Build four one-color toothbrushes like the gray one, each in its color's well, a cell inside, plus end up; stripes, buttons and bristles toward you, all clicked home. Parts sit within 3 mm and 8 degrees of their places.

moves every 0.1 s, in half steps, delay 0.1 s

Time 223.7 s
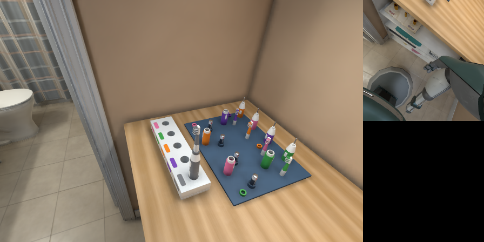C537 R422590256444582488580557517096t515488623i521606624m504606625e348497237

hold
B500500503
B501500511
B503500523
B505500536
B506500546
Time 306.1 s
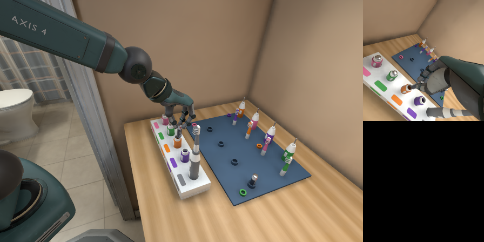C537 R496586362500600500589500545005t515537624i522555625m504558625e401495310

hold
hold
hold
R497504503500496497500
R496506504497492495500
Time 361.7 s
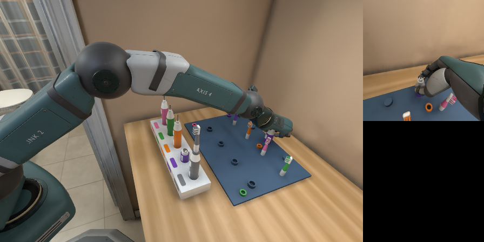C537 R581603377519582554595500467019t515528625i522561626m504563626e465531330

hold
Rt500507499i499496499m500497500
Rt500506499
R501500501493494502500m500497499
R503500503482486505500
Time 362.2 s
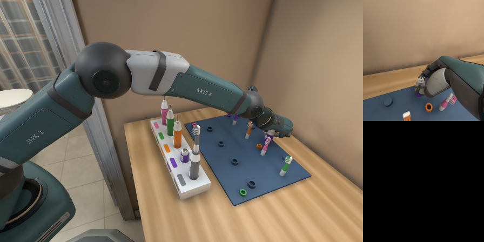C537 R581603377517583552595500469019t515529625i521562626m504564626e465532330

R503500505476480508500t500505499
R502500504474476509500
R502500504473474506500
R502500504475474504500
R500500506476472503500t499506499i500495499
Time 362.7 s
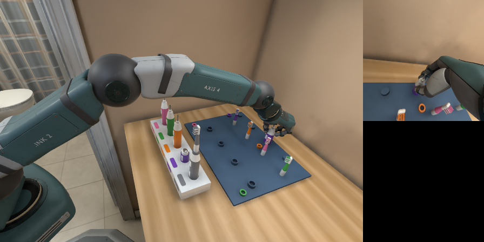C537 R581603377503594533600500490019t516529625i521562626m504563625e468538332

R500500506476472500500t499507498
R500502506476472500500
R500502506477472498500i500494498
R500502506477472498500
R499502504479470497500
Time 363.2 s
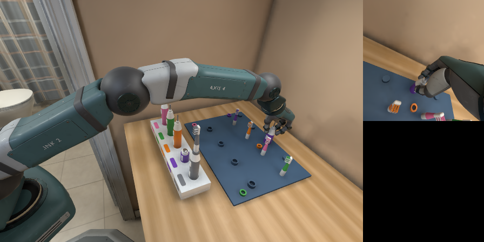C537 R581603378498599512599500517018t516529624i522561626m504563625e471544334

R499502504480470496500
R499502504480470496500
R500502503486478495500
R500502500494490498500
R500490500
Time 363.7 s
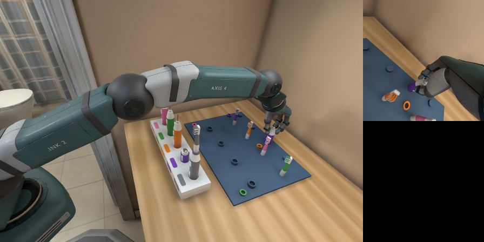C537 R581603378501600497593500538018t515529624i522561626m504562625e472547335

R500474500
R481460494t500505499i499496499m500499500
R455454484
R428458473500500500500t501505499
R407470466
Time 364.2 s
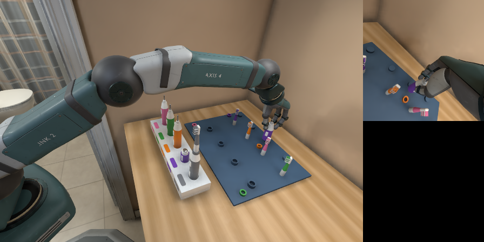C537 R573594375501600497593500537018t514529624i521561626m504563625e464531332

R397480462t501506499i500495499
R394484462
R396484464
R396484464
R396484461
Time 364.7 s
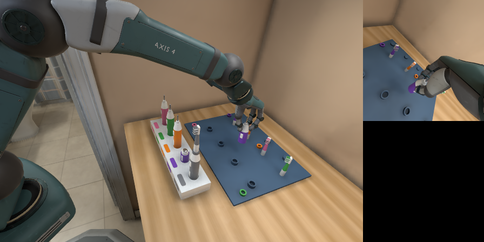C537 R548590365502600498593499537017t514529624i522561626m504563625e445511325

R397484462
R397484462500502503500
R397484462
R399484463
R399484463
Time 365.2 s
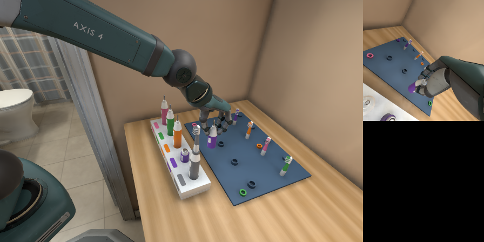C537 R517585354502600498593499537017t514529624i522561626m504563625e414497314

R413486468
R435490477
R464494487t502506498
R487498494t502505499
hold
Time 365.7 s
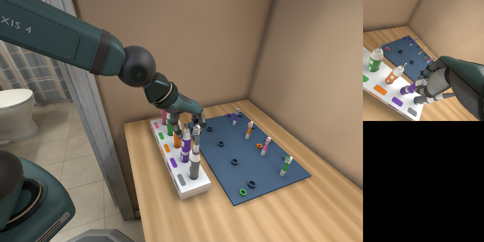C537 R502583348501600497593500536017t515529624i522561626m504563625e399495309

hold
hold
R499498504501500499500
R498498509503500497500
R498502506
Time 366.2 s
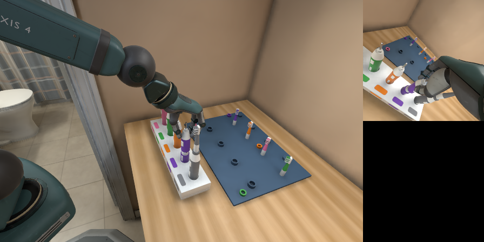C537 R502582349502600498593499536018t515529625i522561626m504562625e399495308

R500506503501500499500
R501512501
R500514500
R500514497
R500512497
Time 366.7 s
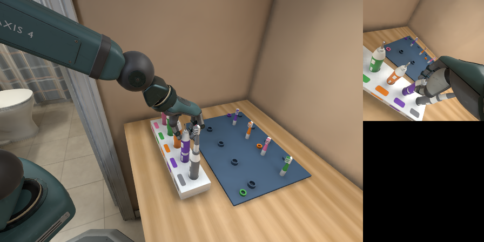C537 R502585349503600499593498536018t515529625i522561626m504562625e400495309

R501510499
R501508499500500500500
R500504497494494498500
R500500497490486496500
R500498500
